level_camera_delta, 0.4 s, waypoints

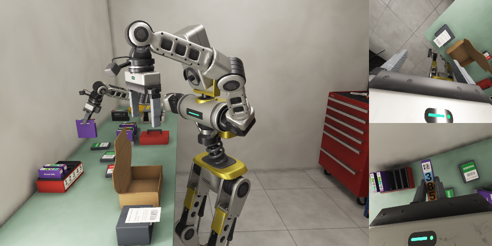R -556 388 1306, -50 87 2, 4 0 100, 21. L -111 183 638, 0 100 0, -58 0 81, 110. Base. Camera 635, -1 30 95, 100 3 0

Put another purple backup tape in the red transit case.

R457499355500501500491 L500500500500500500500 B500500500
